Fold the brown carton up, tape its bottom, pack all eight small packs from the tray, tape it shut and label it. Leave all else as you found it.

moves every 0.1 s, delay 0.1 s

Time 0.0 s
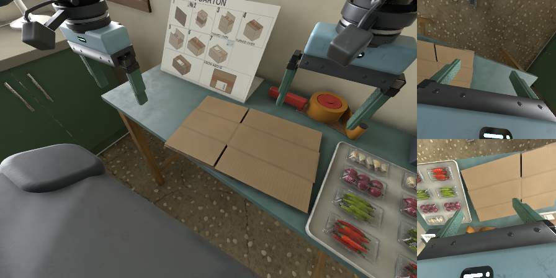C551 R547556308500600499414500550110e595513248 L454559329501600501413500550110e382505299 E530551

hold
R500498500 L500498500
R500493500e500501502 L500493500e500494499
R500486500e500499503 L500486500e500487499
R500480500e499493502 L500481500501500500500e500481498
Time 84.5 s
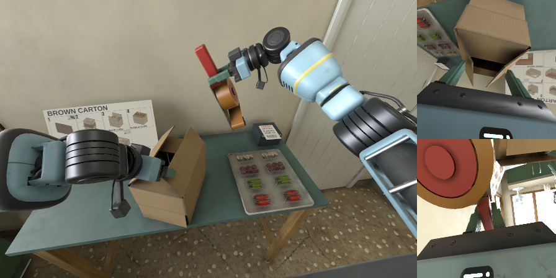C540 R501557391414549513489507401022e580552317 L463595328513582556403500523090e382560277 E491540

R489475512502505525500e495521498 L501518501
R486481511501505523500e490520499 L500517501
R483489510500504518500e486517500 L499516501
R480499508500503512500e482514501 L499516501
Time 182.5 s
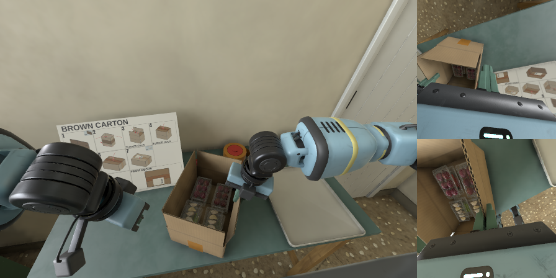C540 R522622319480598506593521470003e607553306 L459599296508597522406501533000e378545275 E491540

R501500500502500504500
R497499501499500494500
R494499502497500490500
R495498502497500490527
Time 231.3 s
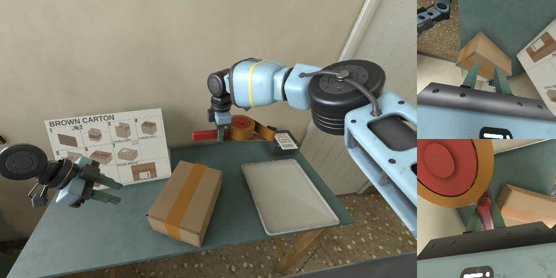C540 R511608376500600500516500401022e560536314 L436611319556582516473500596035e364546247 E491540

B542526500
B533521500
B523514500
B510506500
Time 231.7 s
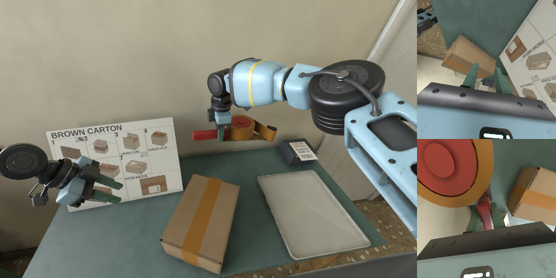C541 R511609376500600499516499401022e559536315 L436611318556582515473500596035e364546248 E492540

hold
R503497497
hold
L499501501
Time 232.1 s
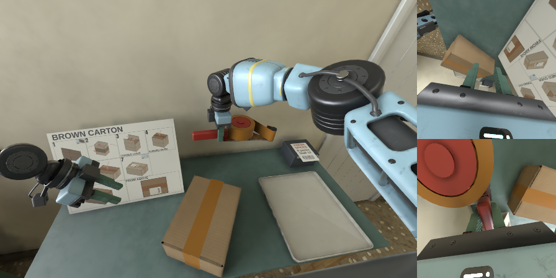C540 R510608376500600500516500401022e557536318 L435611319556582515473500596035e361546251 E491540

hold
hold
hold
R500525499
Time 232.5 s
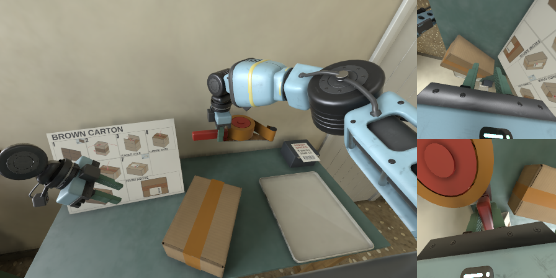C541 R511609376500600500516500401022e557536317 L436611319556582515473500596035e362546250 E491540

R499553500
R499566500
R500560502
R500553500
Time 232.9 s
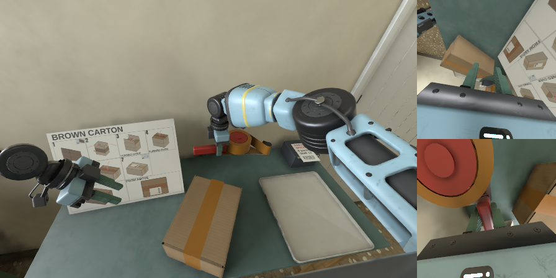C541 R510630376499600499516499401022e555548318 L436611319556582515473500596035e362546250 E491540

R500546499
R501537500502500498500
R500531500
R500522501
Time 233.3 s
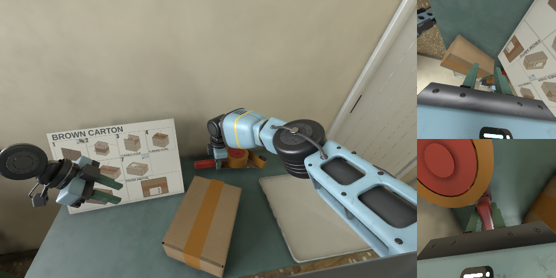C540 R510650376500600500516500401022e549564316 L436611319556582516473500596035e362546250 E491540

R500516500500500500533
R500507500
hold
R500501500
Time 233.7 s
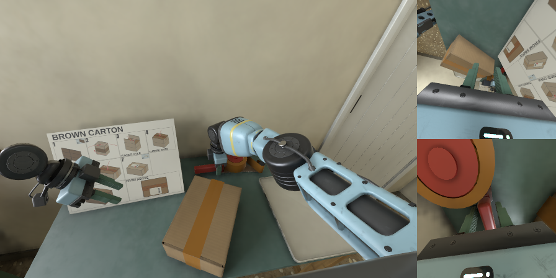C540 R510655376499600500516500401047e545571314 L436611319556582516473500596035e362546250 E491540

hold
hold
R500496500
R500481500
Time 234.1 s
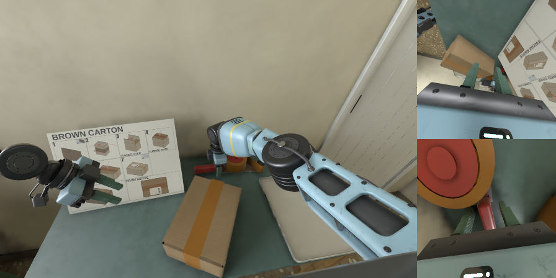C540 R510656376500600500516500401055e544571313 L436611319556582515473500596035e362546250 E491540

R500465500e519468511
R501458500e518463509
R503460498e518466507
R513470490
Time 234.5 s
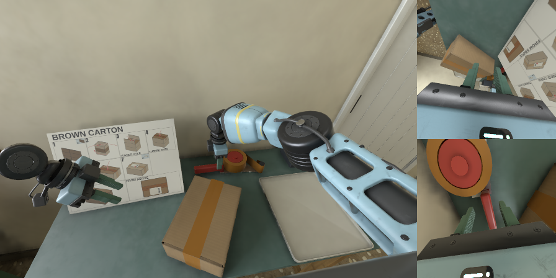C540 R510641376500600501516501401055e551560317 L436611319556582516473500596035e362546250 E491540

R524481482
R531486477
R537485471
R543481467e561477489
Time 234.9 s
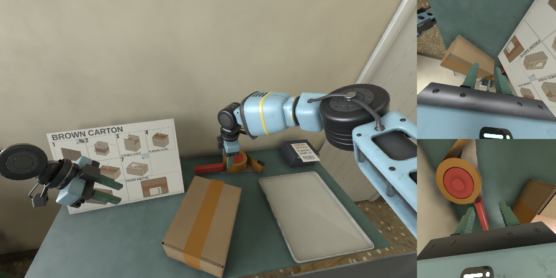C540 R519633369500600501516501401055e568546318 L436611319556582515473500596035e362546250 E491540

R547479465e562479483
R548480464
R547479464e559489473
R547480464
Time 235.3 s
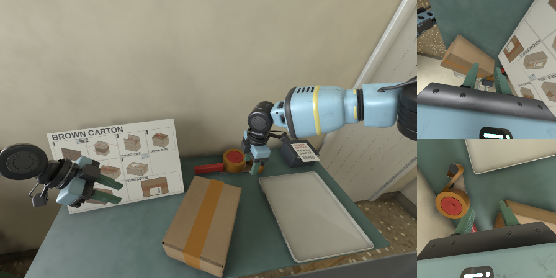C540 R541623352500600501516501401055e594536311 L436611319556582516473500596035e362546250 E491540

R548480464
R545481466e551504461
R530488478e533508473
R512496492
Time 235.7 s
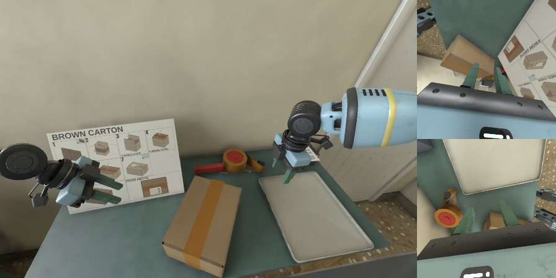C540 R560615337500600501516501401055e618535296 L436611319556582516473500596035e362546250 E491540

hold
hold
hold
B500499500
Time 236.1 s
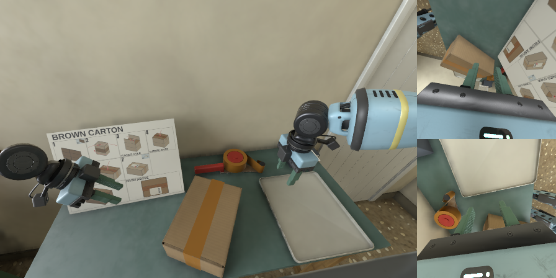C540 R562614337500600500516500401055e622536293 L436611319556582515473500596035e362546250 E491540

B499496500
B499493500
B499491500
B498489500
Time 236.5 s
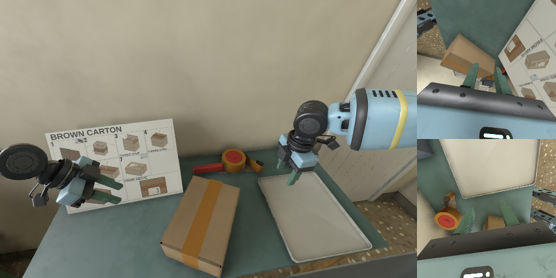C540 R562614337500600500516500401055e621536293 L436611319556582515473500596035e362546250 E491540

B498486500
R500500500 B498483499
B498481499
B497479500
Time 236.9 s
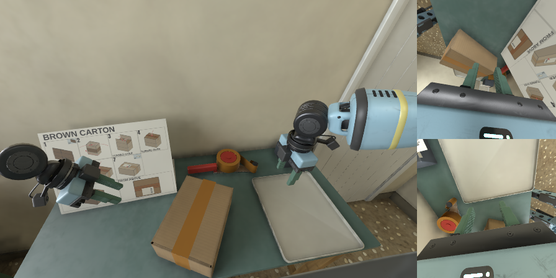C540 R562614337500600500516500401055e622536293 L436611319556582516473500596035e362546251 E491540

B496477500
B496474500
B496472499
B496471499
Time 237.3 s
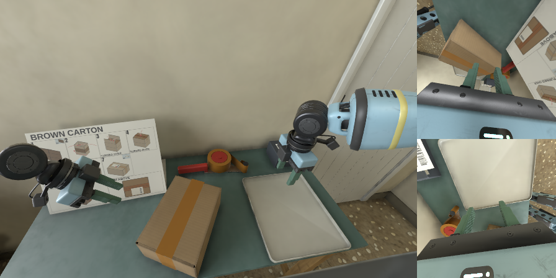C540 R562614337500600500516500401055e620536293 L436611319556582516473500596035e361546251 E491540

B496469499
B496467500
B496466500
B495465499
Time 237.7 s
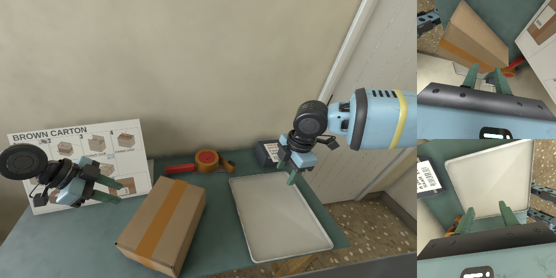C540 R562614337500600500516500401055e620536293 L436611319556582515473500596035e360546250 E491540

B495463499
B495462500
B495462500
B495462499
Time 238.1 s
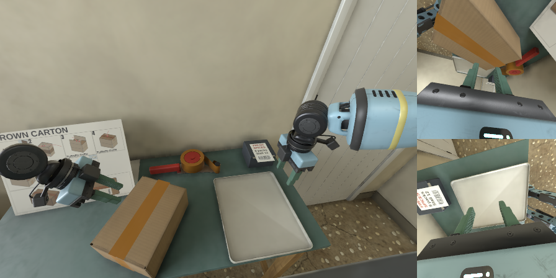C540 R562614337500600500516500401055e619536293 L436611319556582515473500596035e360546250 E491540

B494461499
B494460499
B495460499
B495461499
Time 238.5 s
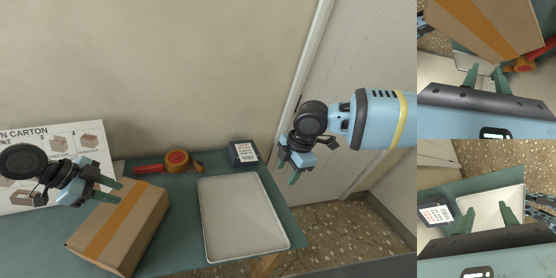C540 R562614337500600500516500401055e619536293 L436611319556582516473500596035e360546250 E491540

B495462500
B495462500
B495462499
B495463499
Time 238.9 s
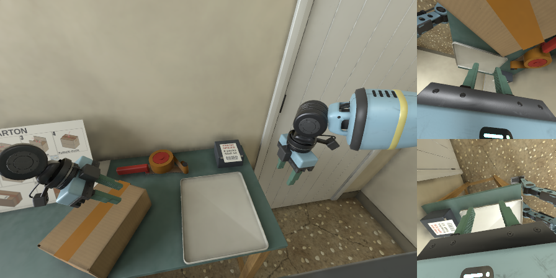C540 R562614337500600500516500401055e619536293 L436611319556582515473500596035e360546250 E491540

B495464499
B495466500
B495467500
B496469499
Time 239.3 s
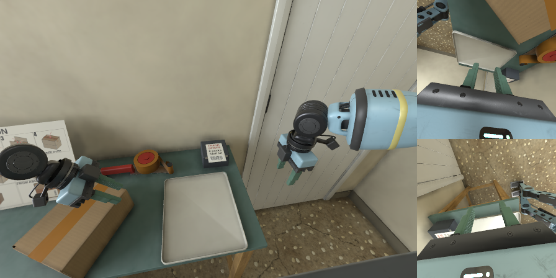C540 R562614337500600500516500401055e619536293 L436611319556582515473500596035e360546250 E491540

B496470499
B496472500
B496474500
B497476499
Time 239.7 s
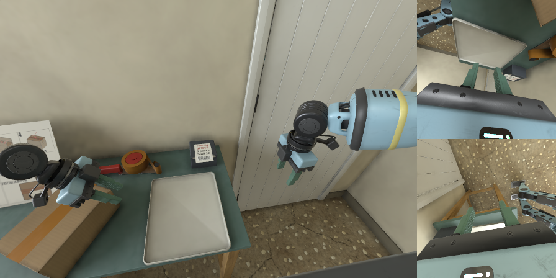C540 R562614337500600500516500401055e620536293 L436611319556582515473500596035e360546250 E491540

B497478499
B497480500
B498483500
B498485500
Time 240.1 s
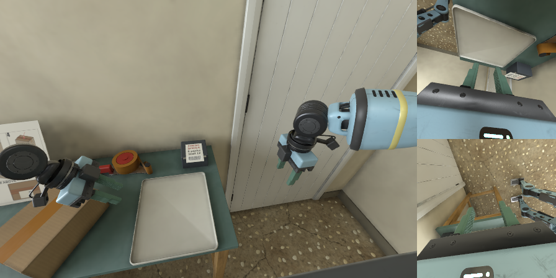C540 R562614337500600500516500401055e621536293 L436611319556582515473500596035e362546250 E491540

B498488500
B499491500
B499493500
B500495500
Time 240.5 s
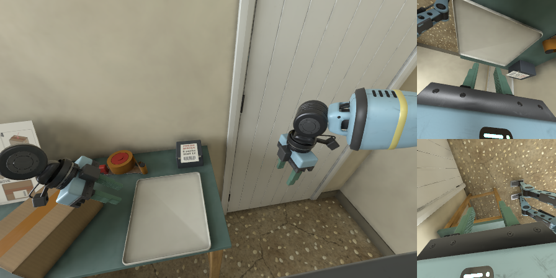C540 R562614337500600500516500401055e621536293 L436611319556582516473500596035e361546250 E491540

hold
hold
hold
hold
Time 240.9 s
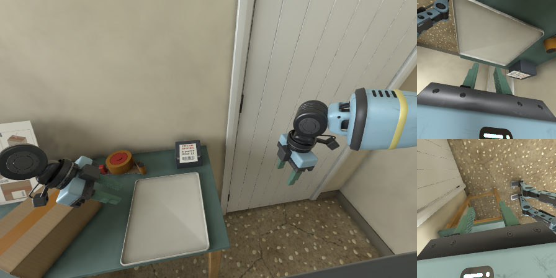C540 R562614337500600500516500401055e621536293 L436611319556582515473500596035e362546250 E491540

hold
hold
hold
hold
E502500
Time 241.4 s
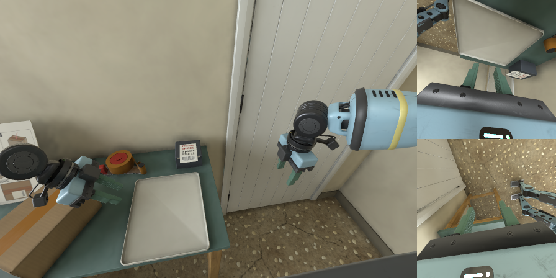C540 R562614337500600500516500401055e621536293 L436611319556582516473500596035e362546250 E491540

E518500
E547500
E581500
E608500
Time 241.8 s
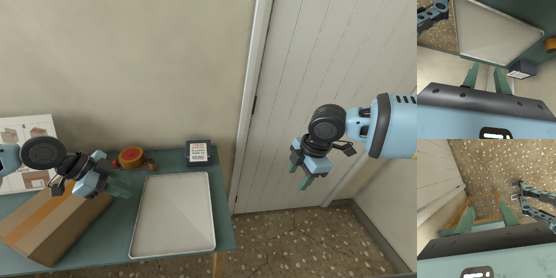C540 R573614329500600500505500400055e628536279 L446611325557582509484500599035e365546266 E498540

E621500
E617500
E595500
E560500
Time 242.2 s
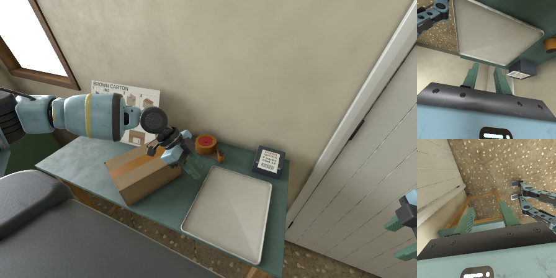C540 R609614288500600500462500408055e637536220 L493611339555582484528500596035e394546320 E523540

hold
hold
hold
hold
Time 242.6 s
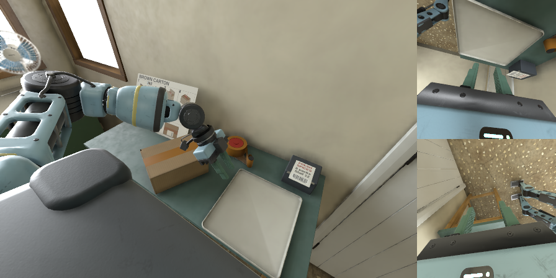C540 R619614264500600500444500417055e632536192 L515611338551582473547500588035e415546340 E535540

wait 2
L515506500509498498500
L530512500518496497500
L534513499520496496500e532488510
L532511499518496496500
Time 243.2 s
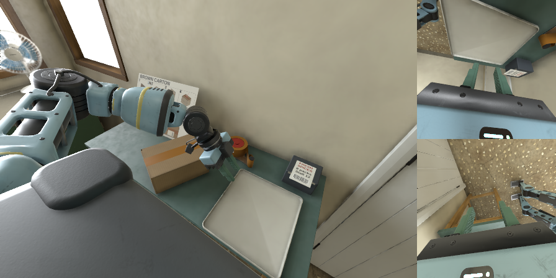C540 R619614264500600500443500418055e632536191 L522614339553584485545487589035e420545342 E535540

L530510499518497496500
L530511499518497496500e529521506
L531511499519496496500e530533505
L533511501521495496500
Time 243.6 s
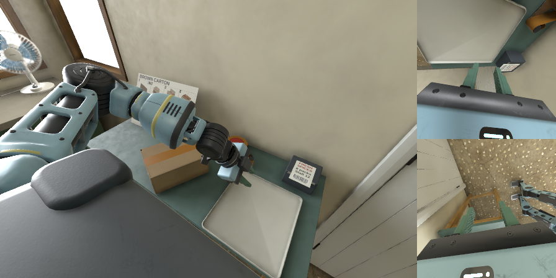C540 R619614264500600500443500418055e632536191 L536619339557581511539461583035e434547345 E535540

L536511501522495495500
L537510500522495495500
L535511499522494495500
L535510500522494495500
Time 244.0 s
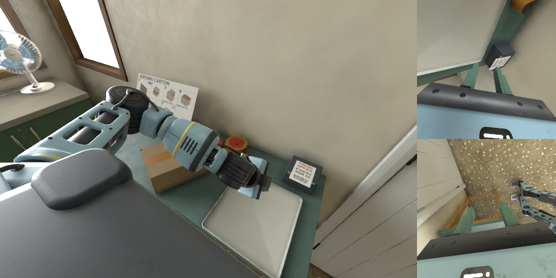C540 R619614264500600500443500418055e632536191 L551624339560569540531434568035e451560346 E535540

L535510500522495495500e549524485
L535510499522495496500
L535510499522495496500
L534511499522495496500
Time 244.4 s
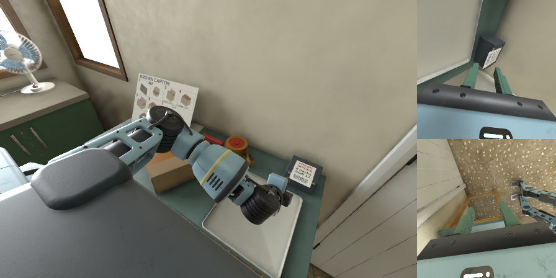C540 R619614264500600500443500418055e632536191 L564627339561551561522415548035e472571340 E535540

L532513503522495494500
L528520512520496491500e533528468
L520521515516498491500e524525472
L510512509509499495500
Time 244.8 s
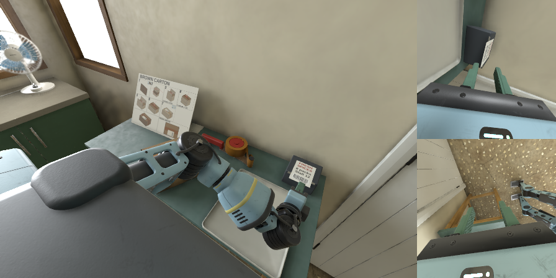C540 R619614264500600500443500418055e632536192 L580634341559519578510402516035e489583327 E535540

hold
hold
hold
L499501501
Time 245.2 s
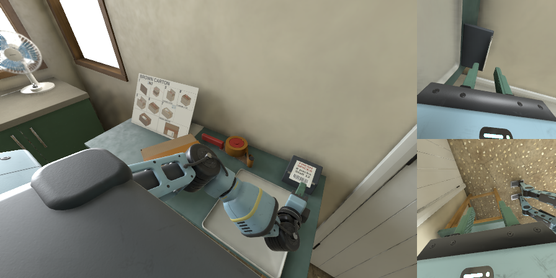C540 R619614264500600500443500418055e632536191 L583636343559510580505400508035e492586322 E535540

hold
L503500504
L506500508
L508500510
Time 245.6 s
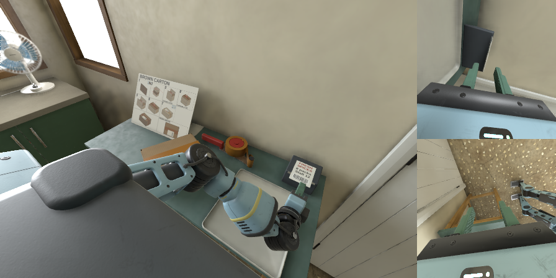C540 R619614264500600500443500418055e632536191 L583637344559510580506401508035e492586322 E535540

L508500510
L508500510500499500500
L507500510
L505500506
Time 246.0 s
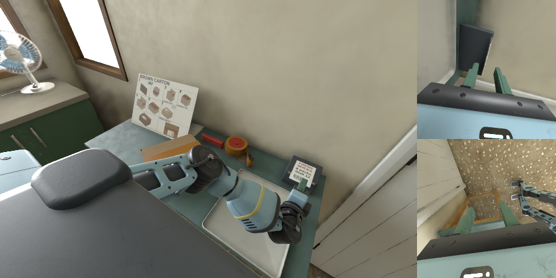C540 R619614264500600500443500418055e632536191 L587637349559510580506401508035e494587321 E535540

hold
hold
L499500501500500500465
hold
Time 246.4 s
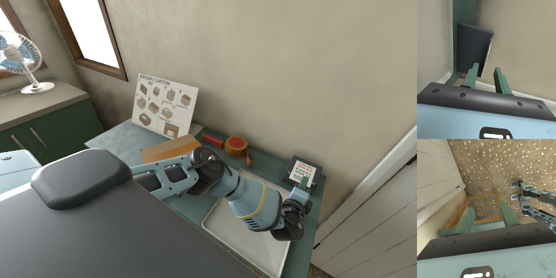C540 R619614264500600500443500418055e632536191 L588637350558510580506401508035e495587320 E535540

L500500500
hold
hold
hold
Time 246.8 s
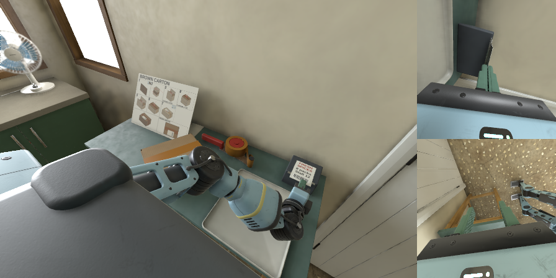C540 R619614264500600500443500418055e632536191 L588637350558510580506401508000e495587320 E535540

L500499500
L500491499
L499481498
L493476499e493482515
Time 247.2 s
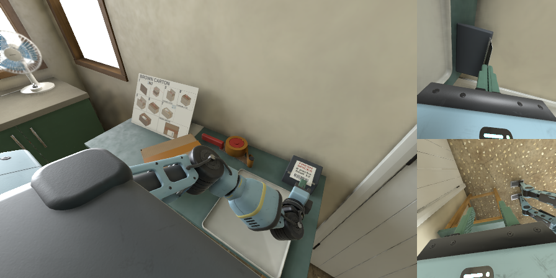C540 R619614264500600500443500418055e632536191 L588635350558510581506401508000e494586321 E535540

L487476502500501500500
L475481506500503500500
L462486510500504500500
L454488512501504500500e457482528
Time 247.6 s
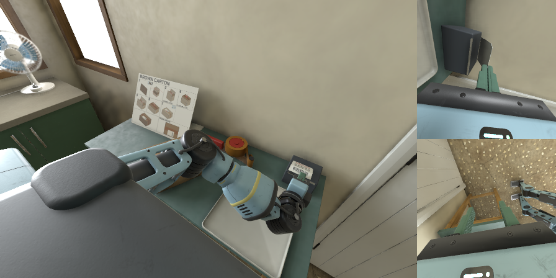C540 R619614264500600500443500418055e632536191 L582626351560511579506401509000e488578330 E535540

L451488513501505500500e455480526
L451488513500505499500e451480522
L450489513500505499500e449482518
L450488513501505500500e444485513
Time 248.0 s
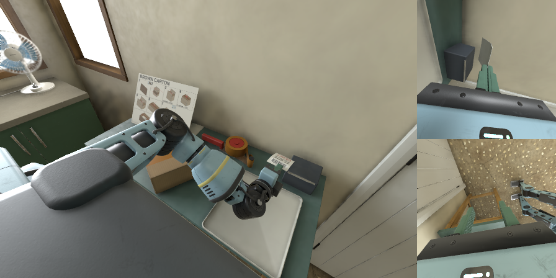C540 R619615264500600500443500418055e632536191 L561620356566510575507401508000e468570341 E535540

L450490513500505500500e437493508
L451491513500505499500e434496502
L450495513501505500500e434497495
L450496513501505500500
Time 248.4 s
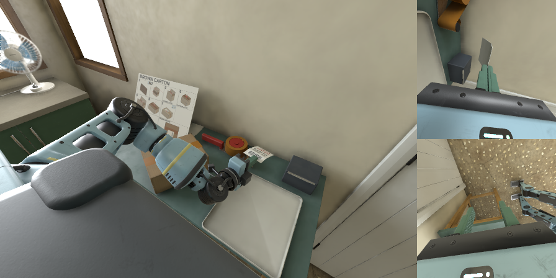C540 R619614264500600500443500418055e632536191 L539616361571510570507401508000e441566345 E535540

L450498513500505499500e438495484
L450500512500505499500e440496480
L449500513501505500500e445492477
L449500513500505500500e451489475
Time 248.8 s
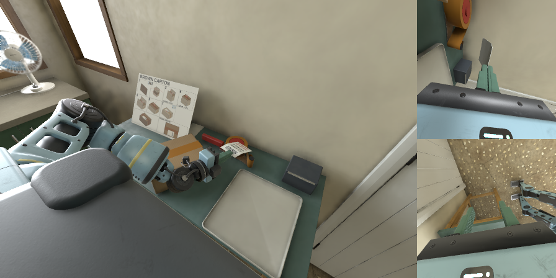C540 R619615264500600500443500418055e632536191 L517615367576509564507400507000e414564338 E535540

L449499513500505500500e456489473
L449501513500505500500e461489473
L450500513500505500500e465490472
L450499514501504500500e469491472
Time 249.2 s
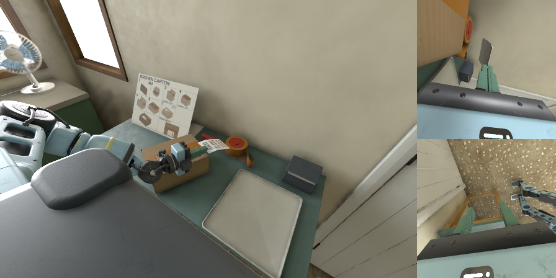C540 R619614264500600500443500418055e632536191 L494615372581509558507400506000e394558327 E535540

L449500513501504500500
L449500513500505500500
L450500513500505500500
L450500513500505499500
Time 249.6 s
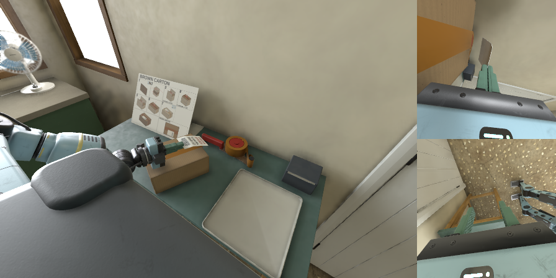C540 R619614264500600500443500418055e632536191 L471614377585509552508400505000e382555315 E535540

L451499513500505499500
L467499508
L488500502500501500500
hold
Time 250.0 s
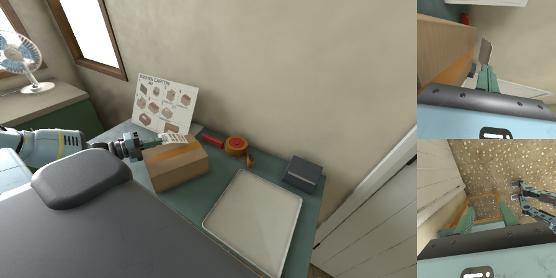C540 R619614264500600500443500418055e632536191 L452614382588509547508400504000e378553310 E535540

hold
hold
hold
B500501501
